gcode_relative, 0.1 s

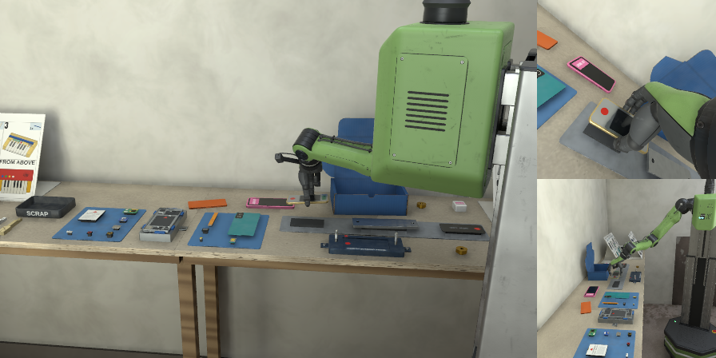R 484 -533 90, -6 -5 -100, 35 -93 3, 54, tips 15 11 124, 24 80 125, 6 80 125, -10 42 56. Base. Camera -100 837 675, 44 -84 -34, -89 -46 0

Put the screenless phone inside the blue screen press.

G91 G1 X0.0 Y-0.1 Z2.9 A0.0 B0.0 C0.0 S39.6
